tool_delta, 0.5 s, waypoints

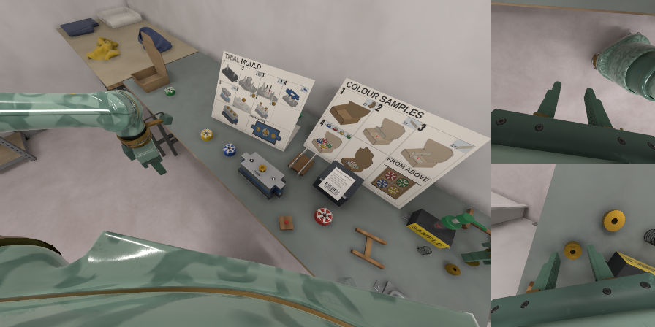R 692 582 48, 0 100 -1, -99 0 15, 45. L -268 443 291, 0 100 0, 56 0 -83, 39. Base. Camera 612, 0 83 56, 100 0 0

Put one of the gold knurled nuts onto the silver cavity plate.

R501500512500500500500 L500500500
